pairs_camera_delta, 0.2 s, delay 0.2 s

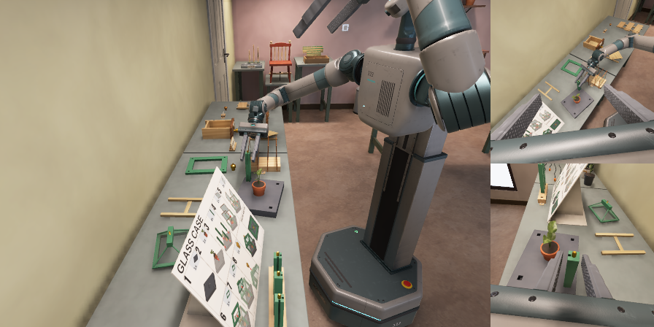R 10 -22 1226, -19 90 -40, -97 -9 24, 39. L 183 -345 741, -44 35 83, 76 -34 55, 128. Base. Camera 724, -4 -87 -49

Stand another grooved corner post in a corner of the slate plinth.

R: position x=-1 y=-12 z=-6 rotation rx=+0.0 ry=+0.1 rz=-0.1 grip=+1 | L: position x=-2 y=+10 z=-4 rotation rx=-0.1 ry=-2.6 rz=-1.5 | base forward=+0 left=+0 turn_left=+0.0
